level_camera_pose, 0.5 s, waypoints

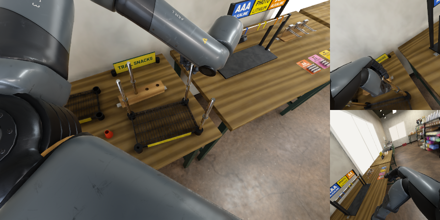R 500 232 135, -26 53 81, 95 0 30, 96, tips 17 -13 122, 29 106 123, 6 107 125, -18 107 121. L 106 403 441, 3 100 2, 53 0 -85, 13, tips 17 -32 124, 25 -64 125, 6 -61 125, -13 -40 66. Base. Camera 643, 0 85 53, 100 0 0
R625558284474553581595500530096t500500500i500500500m500500500r500500500 L527601360503600502553500415013t500500500i500500500m500500500r500500500 B500500500

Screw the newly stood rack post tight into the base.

L527601360502600502572500430000t500490497i500507498m500507498
